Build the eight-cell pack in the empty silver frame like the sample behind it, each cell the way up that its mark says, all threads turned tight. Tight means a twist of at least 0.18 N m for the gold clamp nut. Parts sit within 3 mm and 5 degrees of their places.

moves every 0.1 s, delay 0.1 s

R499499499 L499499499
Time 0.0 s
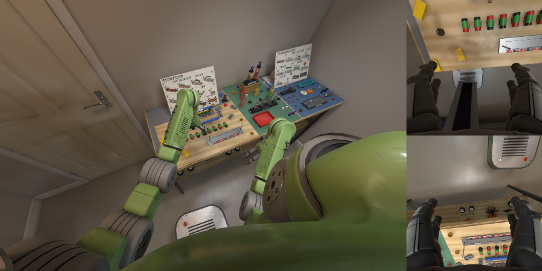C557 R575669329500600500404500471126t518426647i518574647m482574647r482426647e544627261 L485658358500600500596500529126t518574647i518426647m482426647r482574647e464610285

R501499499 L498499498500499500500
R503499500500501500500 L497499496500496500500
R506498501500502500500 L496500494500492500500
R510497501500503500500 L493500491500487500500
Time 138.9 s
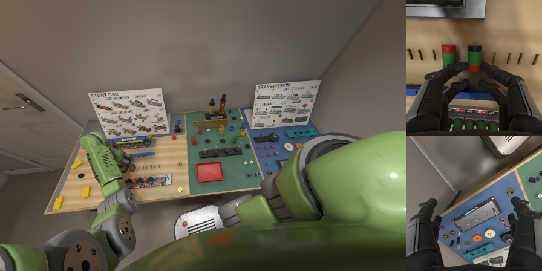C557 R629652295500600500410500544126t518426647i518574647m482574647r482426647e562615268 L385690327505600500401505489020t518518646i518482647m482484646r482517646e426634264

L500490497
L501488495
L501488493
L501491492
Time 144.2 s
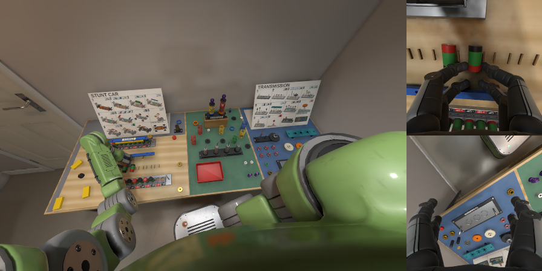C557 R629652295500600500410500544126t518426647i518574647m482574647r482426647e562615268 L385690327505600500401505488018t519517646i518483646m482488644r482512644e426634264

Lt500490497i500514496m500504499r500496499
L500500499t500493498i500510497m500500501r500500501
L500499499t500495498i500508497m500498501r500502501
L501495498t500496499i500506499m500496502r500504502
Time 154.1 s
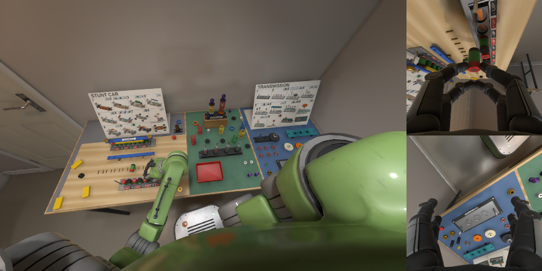C557 R629652295500600500410500544126t518426647i518574647m482574647r482426647e562615268 L435665306431572512486503401017t519516647i518482646m482494642r482507643e448643231

L502519495
L500510499
hold
hold
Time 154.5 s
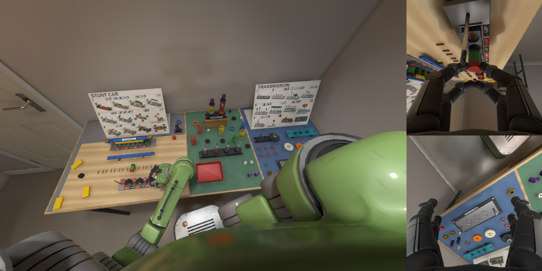C557 R629652295500600500410500544126t518426647i518574647m482574647r482426647e562615268 L437674303429570508491502400017t519516647i518482646m482494642r482507643e448644230

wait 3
L499500499
hold
hold
L499502499500499502500
L499503499499499504500
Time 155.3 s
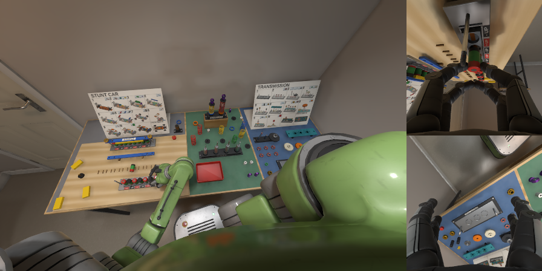C557 R629652295500600500410500544126t518426647i518574647m482574647r482426647e562615268 L437674303430571508491502400017t519516647i518482646m482494642r482507643e448644230

L500503499
L500503500
L500502500
L500502499
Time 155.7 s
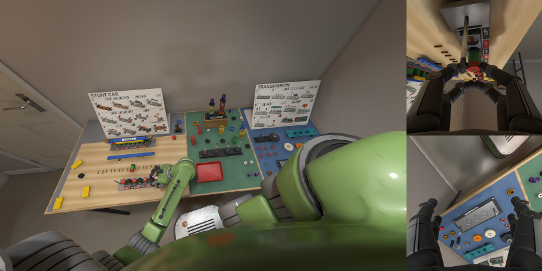C557 R629652295500600500410500544126t518426647i518574647m482574647r482426647e562615268 L437676303427568506492501400017t519516647i518482646m482494642r482507643e448645231

L500502499
L499502499
L498502499500500497500
L497501500500500495500
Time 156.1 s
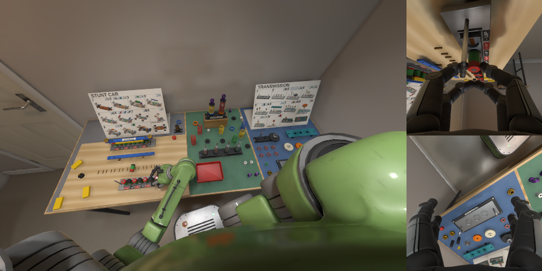C557 R629652295500600500410500544126t518426647i518574647m482574647r482426647e562615268 L437677303427568506492501400017t519516647i518482646m482494642r482507643e448645231

L498501500500500496500
L499500499
hold
hold
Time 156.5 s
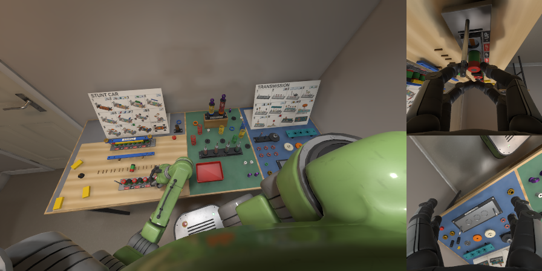C557 R629652295500600500410500544126t518426647i518574647m482574647r482426647e562615268 L436677303431572506492501400017t519516647i518482646m482494642r482507643e448645230

L499500499t500492497i500510497
Lt500497499i500504499m500501500r500499500
Lt500501500i500499500m500499500r500501500
Lt500502500i500499500m500498500r500502500
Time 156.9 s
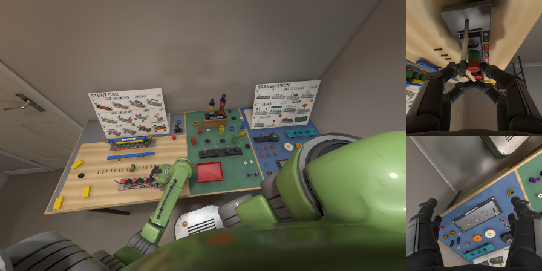C557 R629652295500600500410500544126t518426647i518574647m482574647r482426647e562615268 L436677303431572506492501400018t519516647i518482646m482493643r482508643e448645230

Lt500502500i500498500m500498500r500502500
Lt500502500i500498500m500497500r500503500
Lt500505500i500495500m500492501r500507501
Li500496500m500490503r500509503
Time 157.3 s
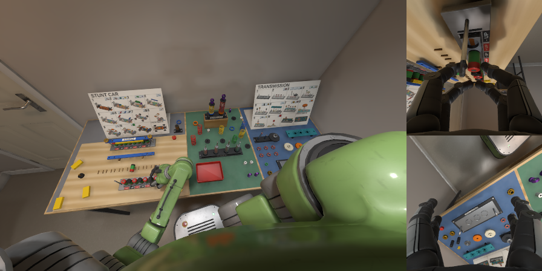C557 R629652295500600500410500544126t518426647i518574647m482574647r482426647e562615268 L436677303431572506492501400023t519519647i518479647m482491643r482510643e448645230

Li500498500m500490503r500509503
Li500501500m500492502r500507502
Li500501500m500495501r500505501
Lm500497501
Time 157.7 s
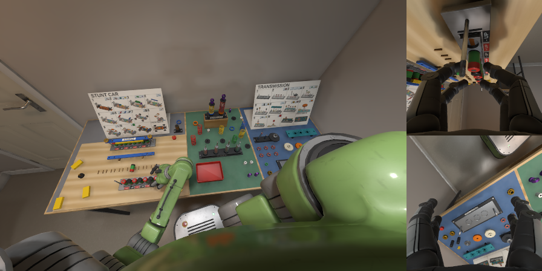C557 R629652295500600500410500544126t518426647i518574647m482574647r482426647e562615268 L436677303431572506492501400030t519523647i518477647m482480646r482520646e448645230

Lm500498501
hold
L499498499
L498493500
L497487501500502499500
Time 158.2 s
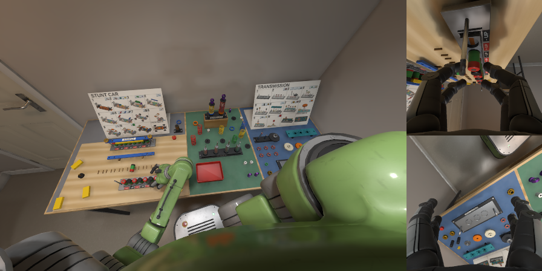C557 R629652295500600500410500544126t518426647i518574647m482574647r482426647e562615268 L436677303431572506492501400029t519523647i518477647m482478647r482522646e448645230

L492485503499507496500
L486487505498513493500
L478491509498519490500
L473496513497525487500
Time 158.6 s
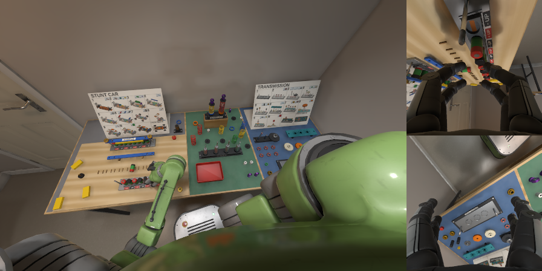C557 R629652295500600500410500544126t518426647i518574647m482574647r482426647e562615268 L432671306438577514478500403029t519523647i518477647m482478647r482522646e447644228

L471499515495528486500
L471499517493529487500
L470498518492529488500
L470499518491529489500
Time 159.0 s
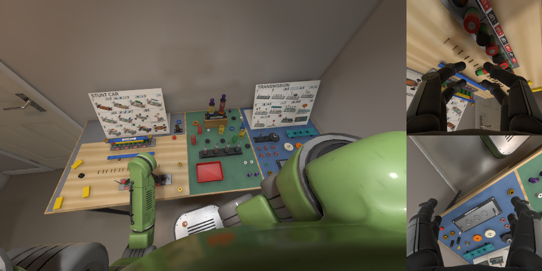C557 R629652295500600500410500544126t518426647i518574647m482574647r482426647e562615268 L420671314465590527440500420029t519523647i518477647m482478647r482522646e449645225

L470499518489529490500
L469500518488530491500
L469506518487530493500
L470513518486529495500
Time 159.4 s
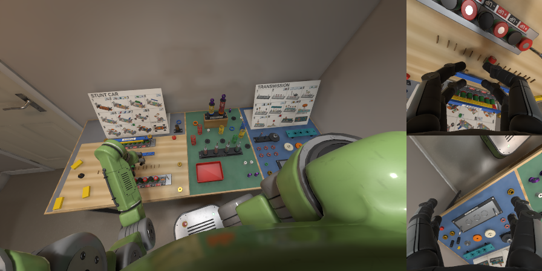C557 R629652295500600500410500544126t518426647i518574647m482574647r482426647e562615268 L408671321490597521411501454029t519523647i518477647m482478647r482522646e445643242

L474521516487526496500
L479525513489522498500
L486521508492516500500
L492513504496510501500
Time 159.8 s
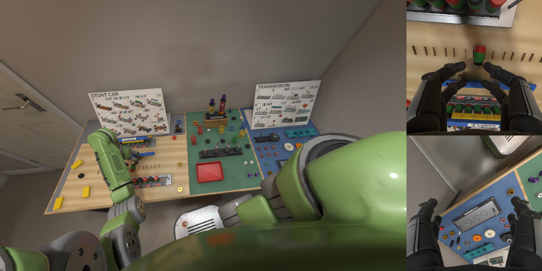C557 R629652295500600500410500544126t518426647i518574647m482574647r482426647e562615268 L398681328501600503401501489029t519523647i518477647m482478647r482522646e434637259

L497506501498505501500
hold
hold
hold
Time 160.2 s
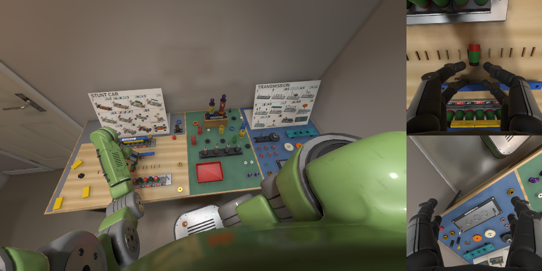C557 R629652295500600500410500544126t518426647i518574647m482574647r482426647e562615268 L396683329500600500400500495029t519523647i518477647m482478647r482522646e432636262

hold
hold
L499504499
L500508499500499500500
L500511499
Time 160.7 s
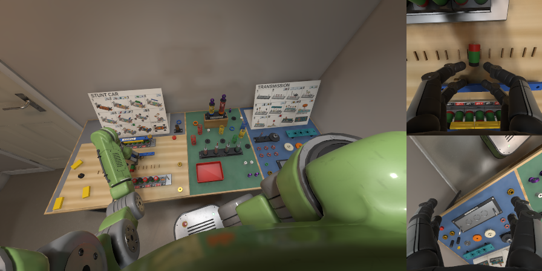C557 R629652295500600500410500544126t518426647i518574647m482574647r482426647e562615268 L396685329500600500400500495029t519523647i518477647m482478647r482522646e432636262

L500513500
L500511499
L500506499
L499502499
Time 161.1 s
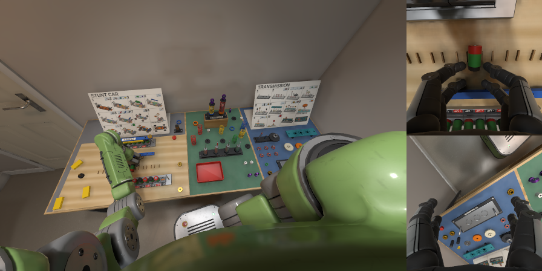C557 R629652295500600500410500544126t518426647i518574647m482574647r482426647e562615268 L396690329500600500400500494029t519523647i518477647m482478647r482522646e433637262

hold
L500500499
Lt500496499i500503500m500503500r500498500
Lt500494499i500505500m500505500r500496500
hold
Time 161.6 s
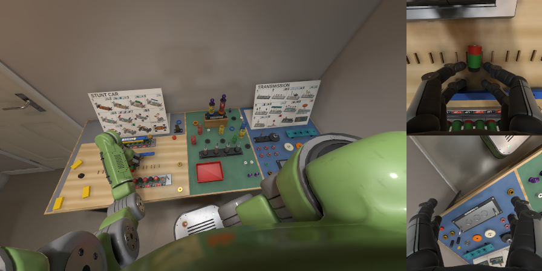C557 R629652295500600500410500544126t518426647i518574647m482574647r482426647e562615268 L396690329500600500400500494028t519522647i518478647m482478647r482522646e433637262

Li500504499m500504499r500497499
Lt500492497i500513495m500513495r500488496
Lt500486494i500520491m500520491r500481492
Li500519493m500517493
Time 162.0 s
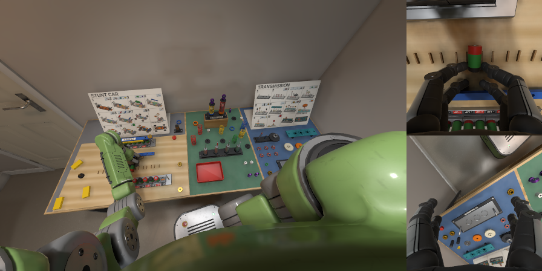C557 R629652295500600500410500544126t518426647i518574647m482574647r482426647e562615268 L396690329500600500400500494019t519517646i518482646m482485645r482516645e433637262

Lt500487496i500517494m500509497r500491497
Lt500490496i500515495m500503499r500496499
Lt500491497i500513496m500501500r500498500
L500499499t500493498i500510497m500498501r500501501
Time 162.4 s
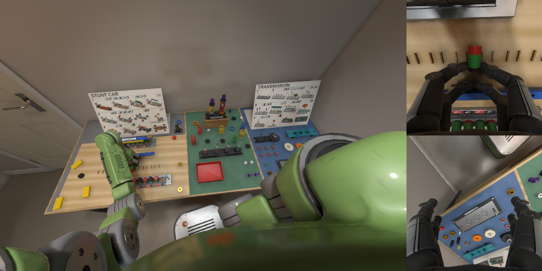C557 R629652295500600500410500544126t518426647i518574647m482574647r482426647e562615268 L396690329500600500400500494017t519516646i518483646m482495642r482507642e433637262

L500495498t500495499i500507498m500496502r500503502
L500490496t500497499i500505498m500495502r500505502
L500488495t500498499i500504499m500494502r500506502
L500489494i500503499m500494502r500506501
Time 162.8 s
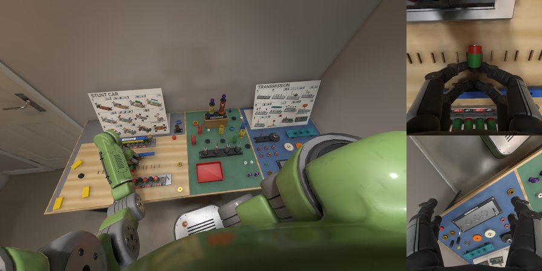C557 R629652295500600500410500544126t518426647i518574647m482574647r482426647e562615268 L396688328500600500400500494018t519517647i518483646m482491644r482509644e433637261

L500491492t500498499i500502499r500505501
L500492492r500503501
L500496494t500496499i500505499m500502500r500498500
L500498498t500494498i500508497m500505498r500495498
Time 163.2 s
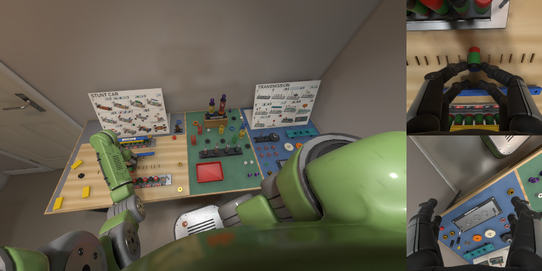C557 R629652295500600500410500544126t518426647i518574647m482574647r482426647e562615268 L396684325500600500400500494019t519517646i518482646m482486645r482515645e433637260

Li500510497m500506498r500494498
Lt500494498i500509497
Lt500495498i500507498m500501500r500499500
Lt500496499i500506499m500498501r500501501
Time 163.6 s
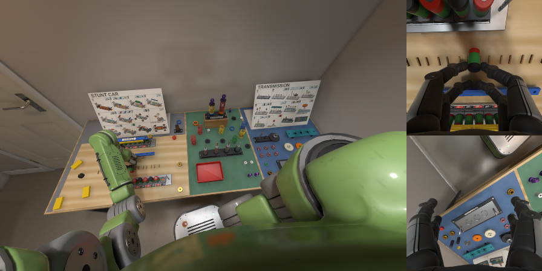C557 R629652295500600500410500544126t518426647i518574647m482574647r482426647e562615268 L396684325500600500400500494018t519517646i518483646m482491644r482510644e434637259

Lt500497499i500504499m500496501r500503501
Li500504499m500496501r500504501
Lt500498499i500503499m500496501r500504501
Li500502499m500497501r500503501
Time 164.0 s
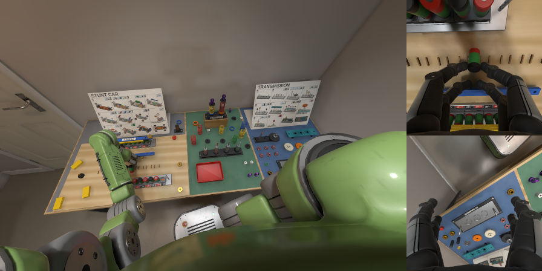C557 R629652295500600500410500544126t518426647i518574647m482574647r482426647e562615268 L396684325500600500400500494019t519517646i518482647m482488645r482512645e434637259

L501499499i500503499
Lt500496499i500506499m500501500r500498500
Lt500495499i500508498m500504499r500496499
hold
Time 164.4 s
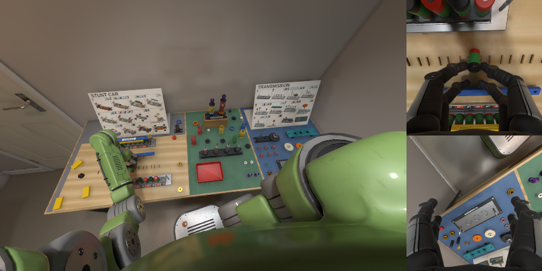C557 R629652295500600500410500544126t518426647i518574647m482574647r482426647e562615268 L397684325500600500400500494019t519517646i518482647m482486645r482515646e434637259

Lt500492497i500512495m500508497r500493497
Lt500490496i500514495m500508497r500493497
Lt500489496i500515495m500507497r500493497
L499499499
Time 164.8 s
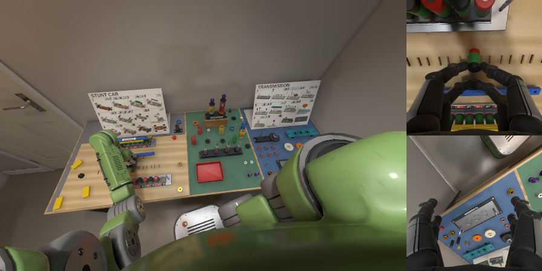C557 R629652295500600500410500544126t518426647i518574647m482574647r482426647e562615268 L397684325500600500400500494017t519516646i518483646m482493643r482508643e434637259

L502495498501498500500
L506488496503494500500m500503499
L512476492506488501500
L520462489509481501500
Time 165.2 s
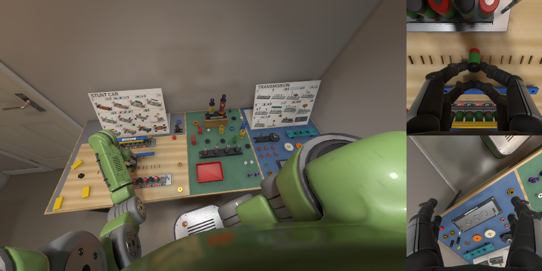C557 R629652295500600500410500544126t518426647i518574647m482574647r482426647e562615268 L398681324500600502400500490017t519516646i518483647m482494643r482507643e435638258

L528456485511475503500
L533455483512470505500
L536464483513468506500
L536478483512468507500
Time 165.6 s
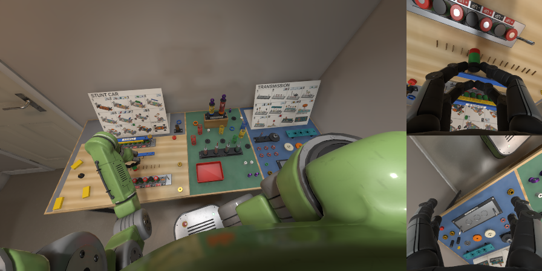C557 R629652295500600500410500544126t518426647i518574647m482574647r482426647e562615268 L409663319491598517411499455017t519516646i518483647m482494643r482507643e442640247

L536490484511467509500
L536498484510467510500
L535502484508468512500
L535504484506468513500
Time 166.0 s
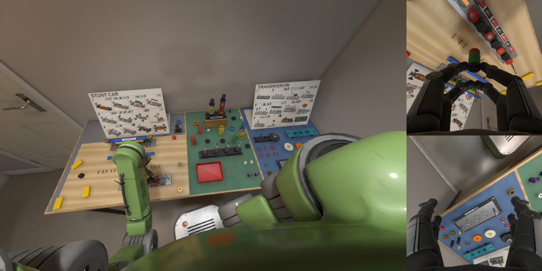C557 R629652295500600500410500544126t518426647i518574647m482574647r482426647e562615268 L424657313467591524443500418017t519516646i518483647m482494643r482507643e449643234

L533509486505470512500
L527515490504475510500
L522521491502479509500
L516527492501484507500
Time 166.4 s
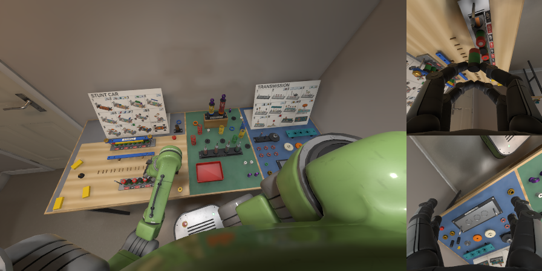C557 R629652295500600500410500544126t518426647i518574647m482574647r482426647e562615268 L438661307442581511483501401017t519516646i518483647m482494643r482507643e449639233

Re500501500 L511530494501489504500e503494506
L506525497500494502500e502500504
L502516498500498500500e500504501
L500507499e499504499
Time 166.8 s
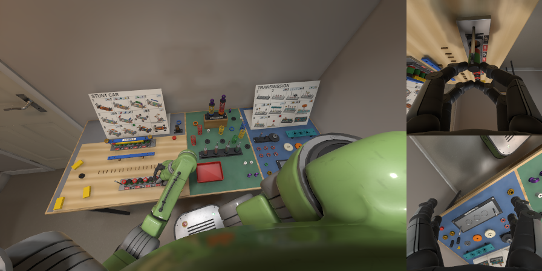C557 R629653295500600500410500544126t518426647i518574647m482574647r482426647e562616268 L443673304434575500501501400017t519516646i518483647m482494643r482507643e451635235

L499501499e499501499
Le500500499
hold
hold
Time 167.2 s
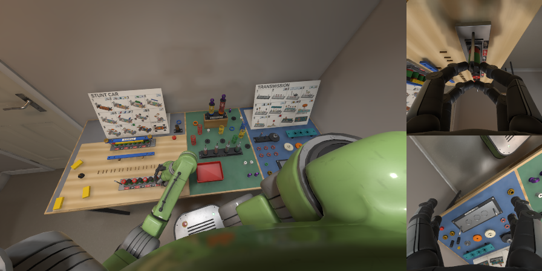C557 R629652295500600500410500544126t518426647i518574647m482574647r482426647e562615268 L443674304434576500501501400017t519516646i518483647m482494643r482507643e450635235

hold
hold
L499500500
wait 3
L499501499500501501500
